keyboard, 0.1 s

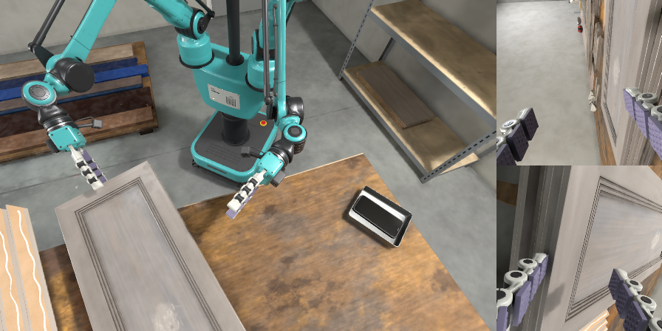R -415 604 292, 44 65 -62, 38 -76 -52, 67. L -27 530 185, -63 5 -78, -10 98 14, 90. Camera 722, 1 87 50, 100 -2 0

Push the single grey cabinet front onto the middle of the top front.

R> a6 r8 w8 z19
